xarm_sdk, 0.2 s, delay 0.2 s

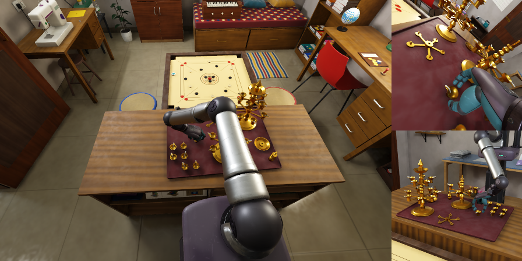R 586 89 829, -1 -7 -100, -10 -99 7, 41, tips 15 18 124, 24 75 126, 7 75 125, -9 40 66, -22 39 60. Base. Head -6 54. Camera 16 147 1710, 58 -6 -82, -10 -100 0
arm.set_servo_cartesian([586.3, 89.5, 829.2, 176.2, 0.0, -5.9])
arm.set_gripper_position(367)
arm.move_thumb(15.2, 18.5, 124.2)
arm.move_index(24.1, 75.1, 125.6)
arm.move_middle(6.6, 74.7, 125.1)
arm.move_ring(-9.5, 40.4, 65.7)
arm.move_little(-21.5, 38.9, 59.8)
base.move(0.0, 0.0, 0.0)
head.move(-5.7, 54.5)

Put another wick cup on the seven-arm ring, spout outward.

arm.set_servo_cartesian([586.6, 89.6, 809.5, 176.2, -0.1, -5.8])
arm.set_gripper_position(285)
arm.move_thumb(15.2, 22.5, 124.2)
arm.move_index(24.1, 69.9, 125.6)
arm.move_middle(6.6, 70.7, 125.1)
arm.move_ring(-9.5, 40.5, 65.7)
arm.move_little(-20.5, 38.9, 59.7)
head.move(-5.7, 54.4)
